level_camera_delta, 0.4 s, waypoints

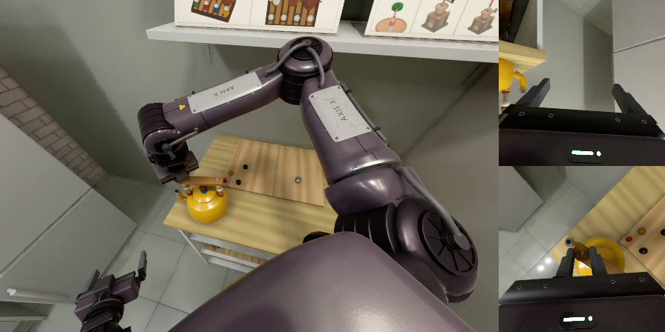R -232 447 353, -25 90 36, 82 0 58, 26. L -380 562 110, -43 47 77, -89 -9 -44, 110. Base. Head -35 48. Camera 647, 0 74 67, 100 0 0

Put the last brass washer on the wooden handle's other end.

R500496500500500500512 L500500500 B500500500 E501500
